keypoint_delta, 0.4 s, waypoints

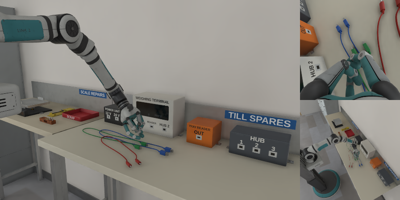R -38 384 1012, 55 74 -39, -61 67 43, 34, tips 0 30 95, -4 2 130, 13 18 147, -13 18 147, 16 6 113. Base. Camera 438, 0 21 98, 100 0 0

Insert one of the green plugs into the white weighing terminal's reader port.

R505523499484502484494496487t500498506i488503485m500500500r500500500l503500497 B500500500
